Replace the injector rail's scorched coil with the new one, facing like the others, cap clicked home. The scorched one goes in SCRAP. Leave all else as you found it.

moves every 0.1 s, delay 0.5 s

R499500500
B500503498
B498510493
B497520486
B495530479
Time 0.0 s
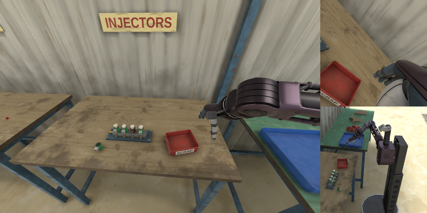C536 R539575324500600500489500599080t513490603i518589604m503590605r489590602l476588586e602531270

B494539474
B493547468
B493554463
B492560459
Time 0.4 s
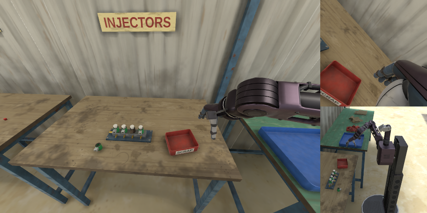C536 R538575324499600500489500599080t513490603i518589604m503590605r489590602l476588586e600531269

B492564456
B492567455
B492566455
B491566454
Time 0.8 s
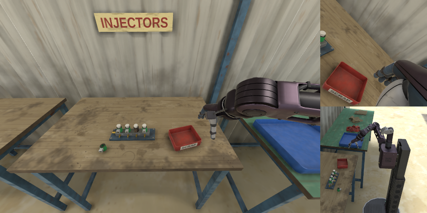C536 R538575324500600500489500599080t513490603i518589604m503590605r489590602l476588586e601531270

B491564456
B492560460
B493555462
B494547467
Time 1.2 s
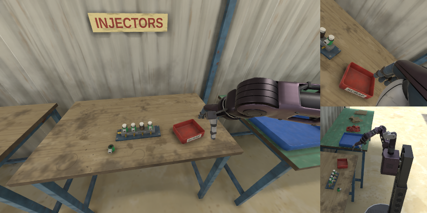C536 R539575325500600500489500599080t513490603i518589604m503590605r489590602l476588586e602531270

B494541472
R500500500 B495531479
B496522485
B498512492
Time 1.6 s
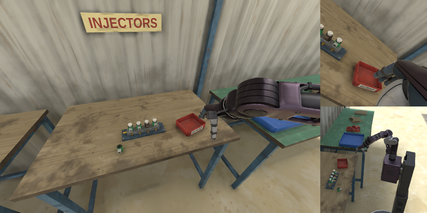C536 R539575325500600500489500599080t513490603i518589604m503590605r489590602l476588586e603531270

hold
hold
hold
hold
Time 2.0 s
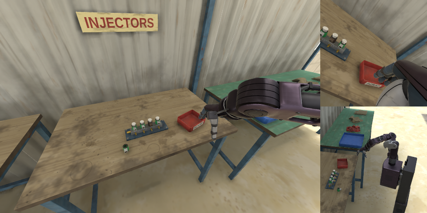C536 R540575324500600500489500599080t513490603i518589604m503590605r489590602l476588586e603531270

hold
hold
hold
hold
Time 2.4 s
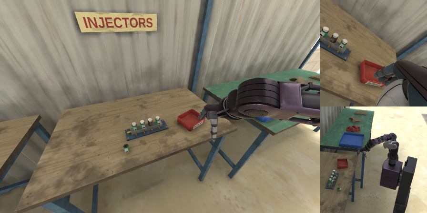C536 R539575324500600500489500599080t513490603i518589604m503590605r489590602l476588586e602531269

hold
Rr500495501l500499500
Ri501500500m501500500r500472498l501485506
Ri502500500m502500500r501448478l504459500
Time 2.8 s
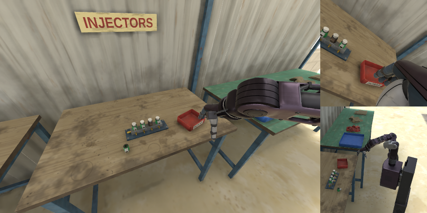C536 R539575324500600500489500599080t513490603i518589604m503590605r489590602l476588586e602531270

Rr502453460l506448479
Rr501474458l504463462
Rr500493477l501486466
Rr500499493l500499482
Rr500500498
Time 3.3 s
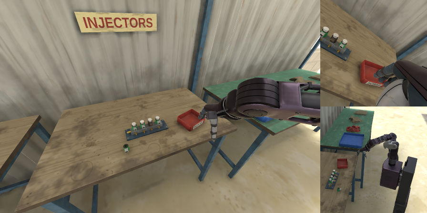C536 R539575324500600500489500599080t513490603i518589604m504590605r490571602l477579590e602531269

R496501502t500510501i500487501m500489500r501501496l501500497
R491503507500499500500t500512501i500485501m500488500
R483505514500498500500t500513501i500487500m500488500
R474508522500496500500t500512500i500489500m500488500
